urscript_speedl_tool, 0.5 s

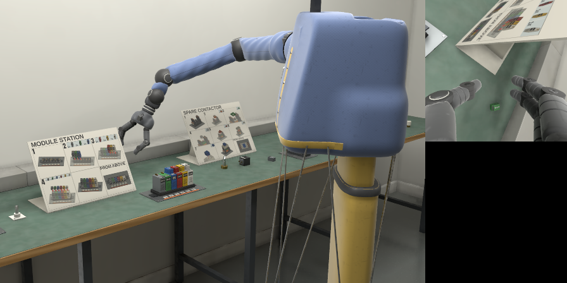R -382 688 2538, -47 85 -22, -87 -40 30, 61, tips 0 -42 177, 15 41 178, -15 41 178. Base. Camera 853, 0 25 97, 100 -1 0

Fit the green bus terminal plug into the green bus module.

speedl(in_tool([-0.116, 0.046, 0.029, 0.20, 0.27, -0.21]), a=5)
rq_move(153)
set_thumb([0.000, 0.000, 0.000])
set_index([0.000, 0.000, 0.000])
set_middle([0.000, 0.000, 0.000])
set_base([0.000, 0.000, 0.000])
